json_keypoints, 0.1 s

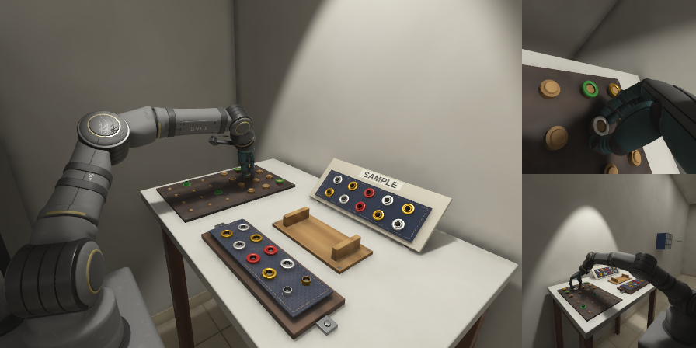R 566 261 18, 0 0 -100, 77 64 0, 27, tips 13 19 105, 18 59 106, 4 58 105. Base. Camera 106 -458 359, 54 75 -38, 81 -58 0
{"arm": {"points": [565.7, 260.8, 138.3, 548.1, 246.0, 18.2, 583.9, 275.9, 18.3], "thumb": [12.5, 19.3, 104.9], "index": [17.9, 58.8, 105.8], "middle": [3.7, 58.2, 105.4]}, "base": [0.0, 0.0, 0.000]}

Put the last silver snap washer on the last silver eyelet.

{"arm": {"points": [565.5, 260.7, 135.4, 551.3, 248.6, 15.3, 580.7, 273.2, 15.4], "thumb": [12.5, 24.1, 104.9], "index": [17.9, 53.1, 105.8], "middle": [3.7, 53.9, 105.4]}, "base": [0.0, 0.1, 0.000]}
